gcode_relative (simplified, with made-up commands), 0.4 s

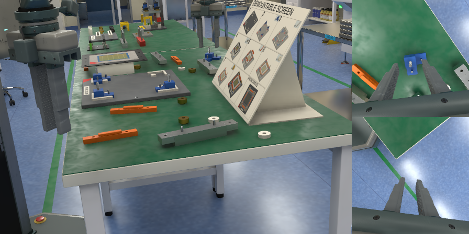R 481 -449 129, 0 0 -100, 94 -33 0, 26. L 536 669 61, 0 0 -100, 100 -9 0, 55. Base. Camera 896 -1096 385, -27 90 -33, 96 26 -7

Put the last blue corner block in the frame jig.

T2 G91 G1 X0.0 Y-0.2 Z-9.6
